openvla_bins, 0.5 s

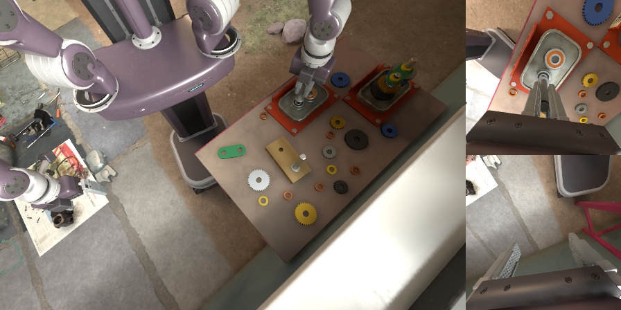R -437 127 622, 8 33 94, 91 -42 7, 94. L 207 -193 618, 8 34 94, 87 44 -24, 15. Base. Camera 1453, -8 -33 -94

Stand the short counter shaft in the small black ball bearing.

128 128 128 128 128 128 255 129 132 138 129 127 128 2 128 128 128
